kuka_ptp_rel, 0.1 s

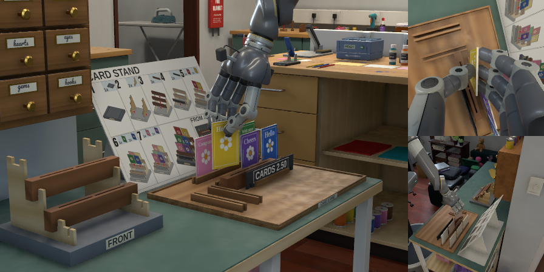R joints 28 25 3 118 29 36 -30, 568 -134 152, 31 23 -92, 78 -61 11, 0, tips 0 -13 175, 30 10 178, 0 9 178, -30 8 178. Torso joints 761. Base. Camera 174 1230 448, 30 -93 -22, -95 -31 0

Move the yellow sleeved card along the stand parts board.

PTP_REL {A1 -1.84, A2 -1.28, A3 -0.42, A4 1.90, A5 2.22, A6 -2.95, A7 4.38}
